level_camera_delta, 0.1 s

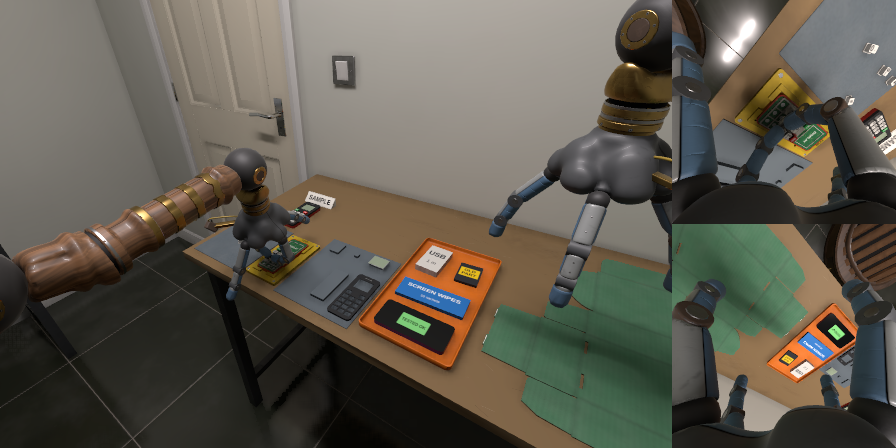R 334 313 397, 0 100 0, -78 0 63, 195, tips 0 -110 179, 109 0 179, 0 109 179, -109 0 179. L -189 524 685, 0 97 26, -81 -15 56, 7, tips 0 13 163, 138 0 165, 0 -13 163, -141 0 161. Base. Camera 1358, -3 53 85, 100 5 0

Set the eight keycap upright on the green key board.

R500500500t500500500m500500500 L500504501500499500498t500500499i505500495m500501499r500500500 B500500500
